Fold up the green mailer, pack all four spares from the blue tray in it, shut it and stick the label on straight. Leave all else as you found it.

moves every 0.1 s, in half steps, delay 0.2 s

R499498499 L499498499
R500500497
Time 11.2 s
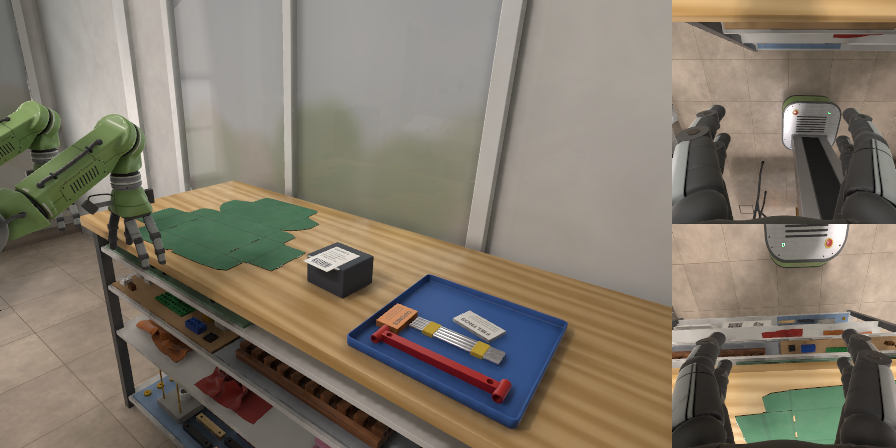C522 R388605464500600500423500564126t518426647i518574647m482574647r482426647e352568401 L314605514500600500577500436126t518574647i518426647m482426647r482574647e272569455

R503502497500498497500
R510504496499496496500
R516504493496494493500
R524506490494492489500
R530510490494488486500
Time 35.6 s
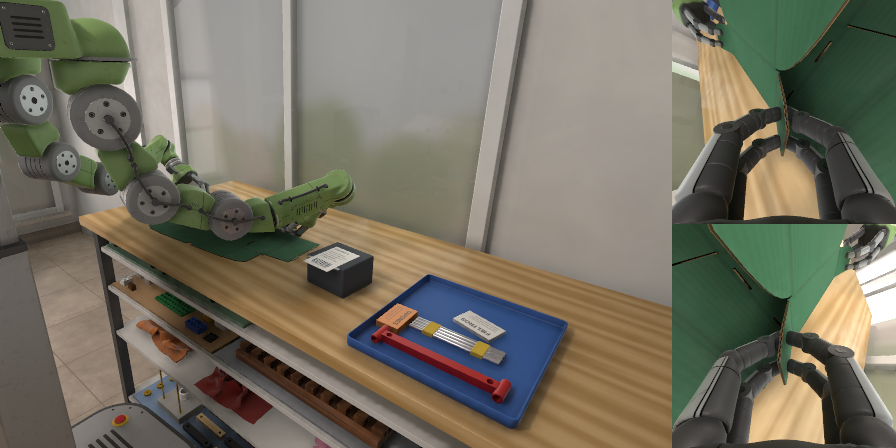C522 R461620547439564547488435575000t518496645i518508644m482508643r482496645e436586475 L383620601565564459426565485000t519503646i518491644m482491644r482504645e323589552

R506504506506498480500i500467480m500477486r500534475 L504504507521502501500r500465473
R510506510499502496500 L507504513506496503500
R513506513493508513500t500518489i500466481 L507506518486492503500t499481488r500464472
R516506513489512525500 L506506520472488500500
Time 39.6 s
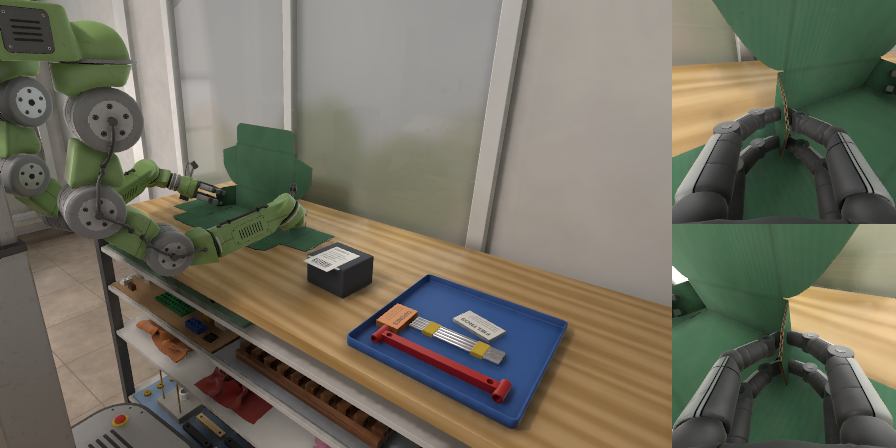C522 R463619565503540591599514491000t519496645i518509645m482509642r482497644e403600456 L399619609585540535543486411000t518503646i518491645m482490644r482502644e317605515

R479498513500530506500i500469482m500476488 L520498486494470497500
R487500507501516504500 L511498489497484497500
Lt500475483i501530482m501526488
L504502496
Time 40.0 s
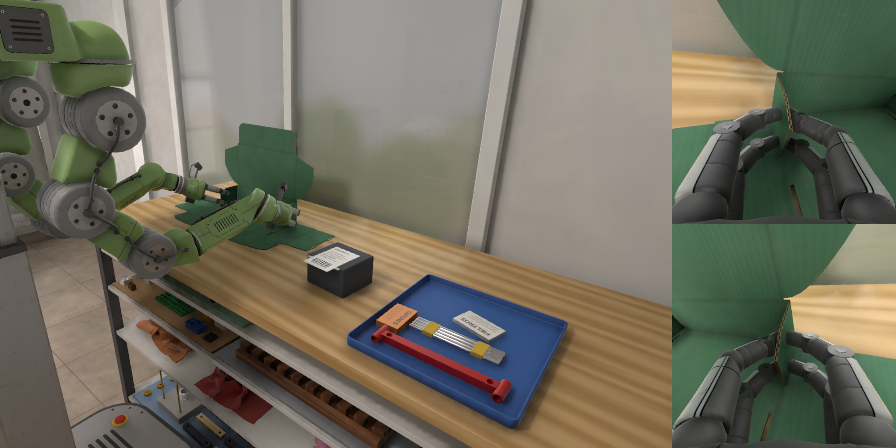C522 R460619567521542588594517469000t519496646i518508644m482510643r482497645e398600453 L401619608575542551562483423000t518504646i518491645m482489644r482502645e316604510

hold
R499502501500492500500t500514492i500482491m500486494r500519488 L501502499497508500500t500486492i500518492m500515494r500480487
R507502499500478503500t500501499i500498499m500498499r500502499 L496500504497522500500t500499500i500502500m500502500r500498499
R514500497499468504500t500499500i500501500m500501500r500499500 L491500511496532499500t500501500i500499500m500499500r500501500
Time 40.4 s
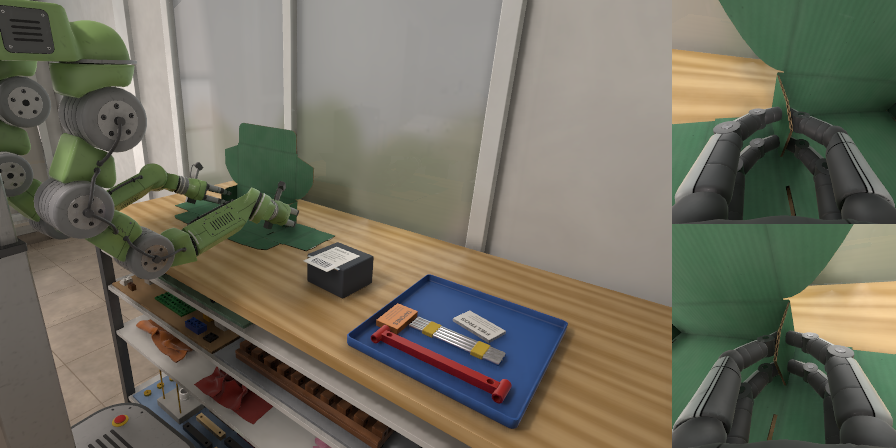C522 R460619567523542588593518467000t519495646i518508644m482510643r482497645e397600452 L402619607574541553564483425000t518504646i518491645m482489644r482502645e315604509

R517500497499466504500t500499500i500501500m500502501r500499500 L491500517496534499500t500501500i500499500m500498500r500501499
R518500499497466503500t500499500i500502500m500503501r500499499 L491498517496534501500t500501499i500498500m500497500r500500499
R518500496497466503500t500498499i500502500m500503500r500499499 L489498517497536503500t500502499i500498500m500497500r500501499
R520498494499466501500t500489500i500509501m500511502r500489500 L487498516497534500500t500511499i500491500m500490501r500510500
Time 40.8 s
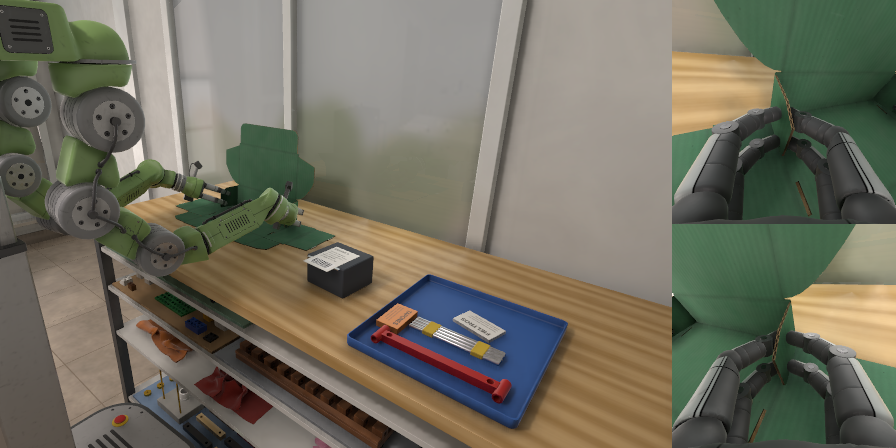C522 R462619567506543590597520484001t519493646i518510645m482511643r482494646e403599457 L401619609582542538549480415001t518507647i518489645m482488644r482506646e317604516

R520498494499466501500t500484500i500518501m500518502r500482501 L487498516497534500500t500516500i500483501m500484502r500518501
R520496494497466503500t500486501i500518502m500517503 L489496514497534503500t500515500i500479500m500485502r500517501
R518496496497466503500i500509501m500510502r500490501 L487496516497534503500i500487501r500511501
R518492490499472501500t500497500i500501500m500503501 L483494511497526500500i500498501
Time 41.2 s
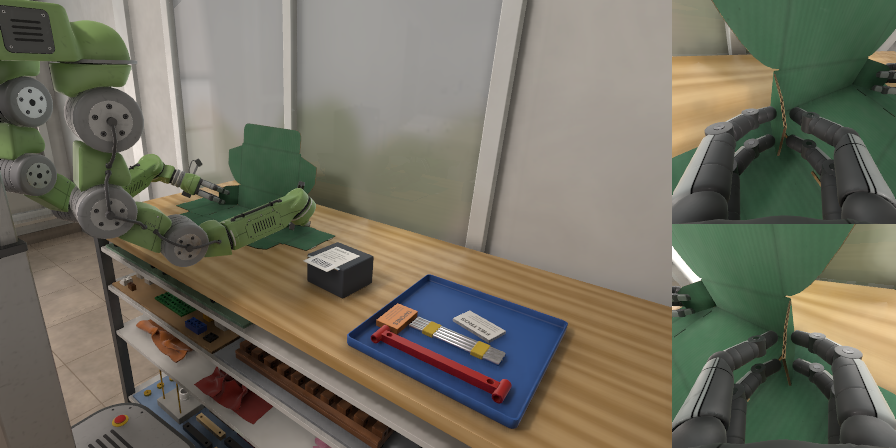C522 R466619566484544589598521508020t519483646i518519646m482521645r482485645e415596463 L399619612589543516527479406020t518516646i518481645m482479645r482514645e320600529

R516486476i500497500m500499501r500498501 L473486507499514501500i500504501m500499501
R517482466t500499500m500497500 L465482504i500506500m500502500r500501500
R520480466m500496500r500499500 L460480506500500500500m500503500
R526484472m500496500 L462484513m500504500
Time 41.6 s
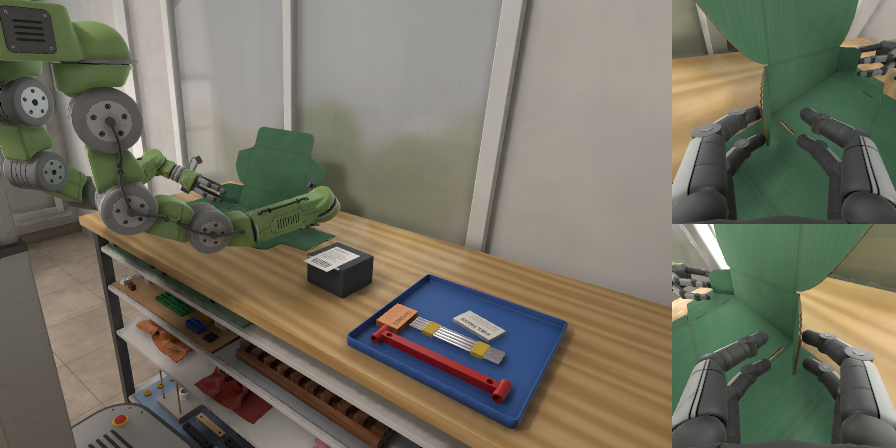C522 R470617563467544583594522525036t519475646i518527646m482530647r482475647e426591467 L394617615589545498509477403038t518525646i518471647m482470647r482524646e320595541

R533488476 L465488521
R528492483 L475492520m500502500
R514494492 L487494510
R503496497 L496498501
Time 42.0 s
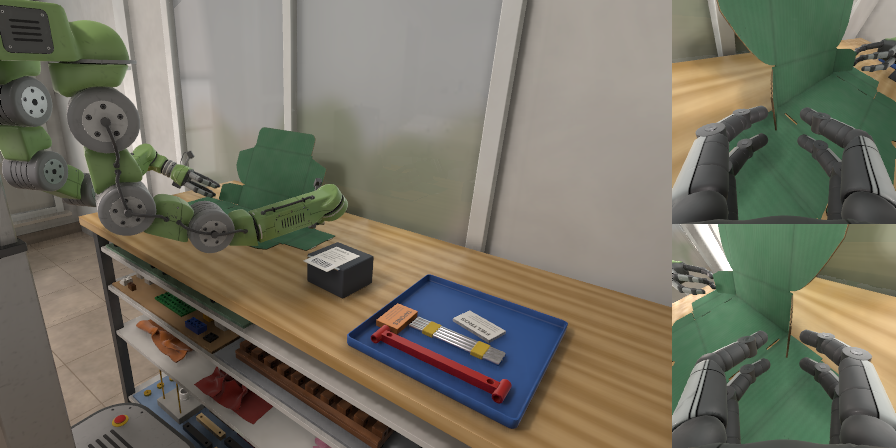C522 R475614557467544583594522525035t519475647i518526647m482526647r482475646e429589466 L387614618590544499510477403035t518525646i518474646m482473647r482525646e318594543

hold
hold
R499496499 L499496499
R499486499e503492503 L499486499e501494501
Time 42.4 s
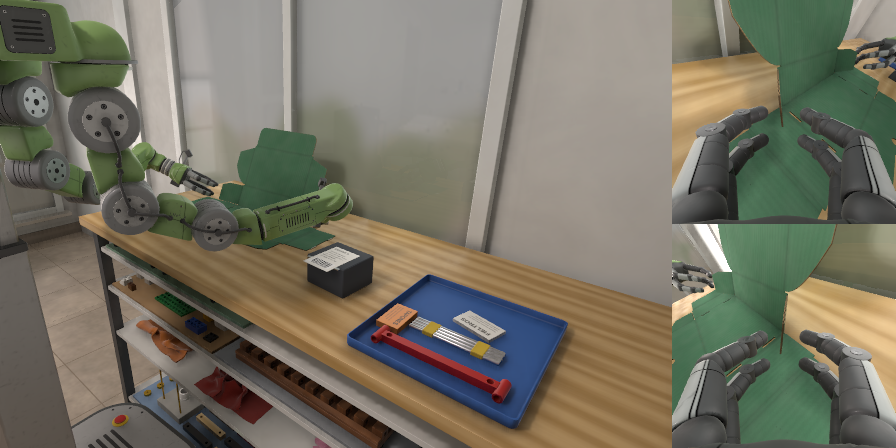C522 R477614556467544583594522525035t519475647i518526647m482525647r482475646e430589466 L386614619590544498510477403035t518525646i518474646m482474647r482525646e318593544

R499472499e503486503 L499472499e501488504
R499474499e503484503 L500474497e501486504
R499482499e503486503 L500480497e501486501
R499488499e503488503 L499486499e501486501
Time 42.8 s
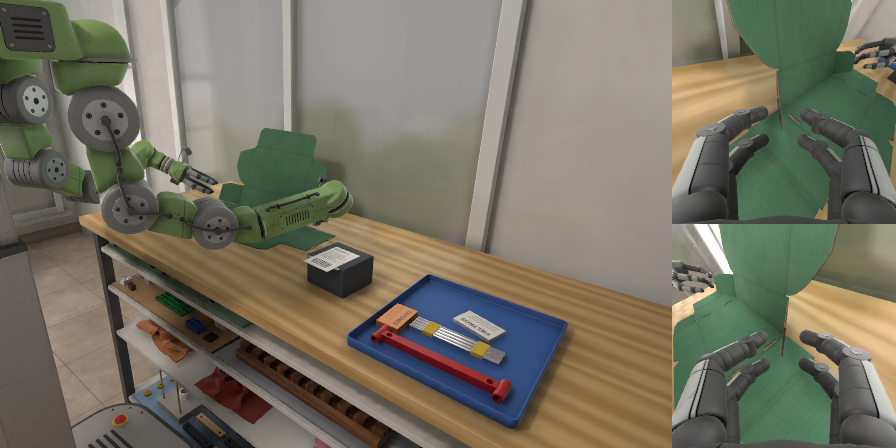C522 R477611557467544583594522525035t519475647i518526647m482525647r482475646e430587466 L386611619589545498510477403035t518525646i518474646m482474647r482525646e318592544

R499488499e503488503 L499488499e500488503
R499488499e503488503 L499488499e501488501
R499488499e503488503 L499488499e501488501
R500486497e503488503 L499488499e501488501
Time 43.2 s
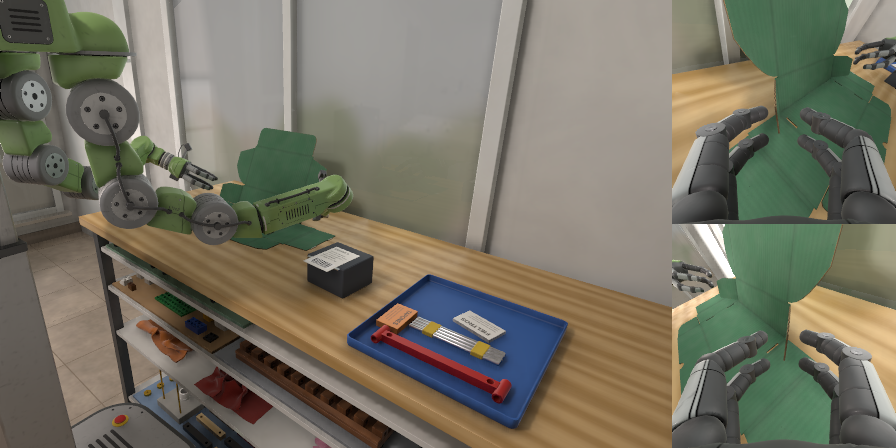C522 R477608557467544583594522525035t519475647i518526647m482525647r482475646e430585466 L386608619590545499510477403035t518525646i518474646m482474647r482525646e318589544

R500486497e503488503 L499486499e501488501
R499486499e503488503 L500486497e501488501
R499490499e501488501 L500488497e501488501
R499490499e501488501 L499488499e501488501
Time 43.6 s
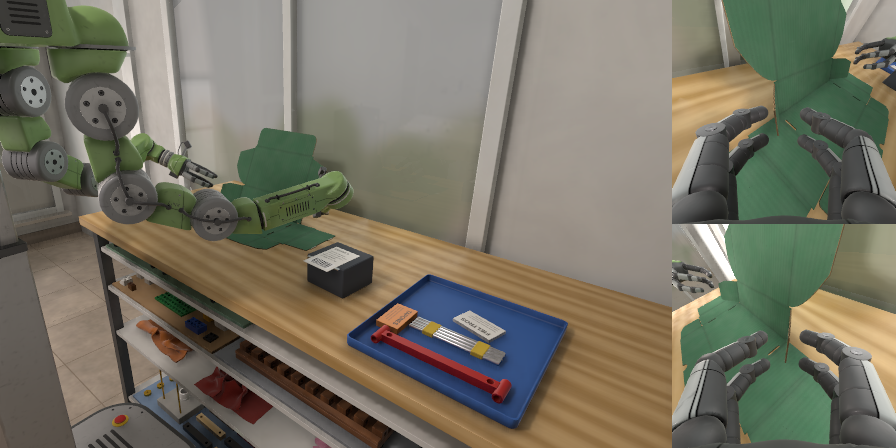C522 R477605556467544583594522525035t519475647i518526647m482525647r482475646e430582466 L386605619590544499510477403035t518525646i518474646m482474647r482525646e318586544

R499486499e503488503 L499486499e500488503
R499484499e503488503 L499486499e500488503
R499488499e503488503 L499488499e501488501
R499488499e501488501 L499488499e501488501
